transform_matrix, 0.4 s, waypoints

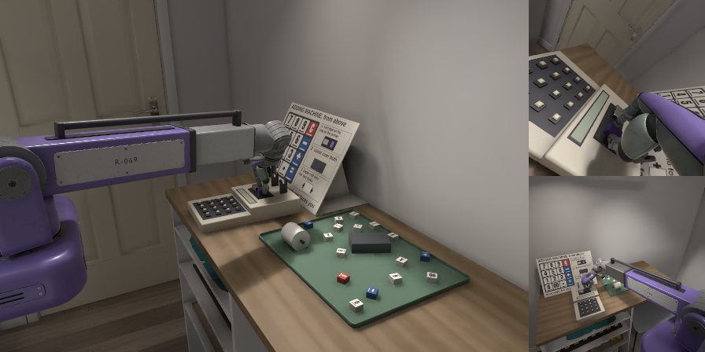R 670 274 73, 8 3 -100, 9 99 4, 0, tips 14 38 121, 17 62 122, 7 32 70, -8 28 64, -17 31 57. Base. Camera 163 -818 558, 40 85 -34, 90 -44 -4
matrix: -0.992 0.091 0.083 0.670 0.094 0.995 0.035 0.274 -0.080 0.042 -0.996 0.073; gripper: 0.000; thumb: 0.014 0.038 0.121; index: 0.017 0.062 0.122; middle: 0.007 0.032 0.070; ring: -0.008 0.028 0.064; little: -0.017 0.031 0.057
base: 0.000 0.000 0.000

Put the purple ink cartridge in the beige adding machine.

matrix: -0.993 0.089 0.078 0.670 0.091 0.995 0.029 0.275 -0.075 0.036 -0.997 0.068; thumb: 0.016 0.048 0.117; index: 0.020 0.049 0.119; middle: 0.007 0.032 0.071; ring: -0.008 0.028 0.063; little: -0.017 0.031 0.058
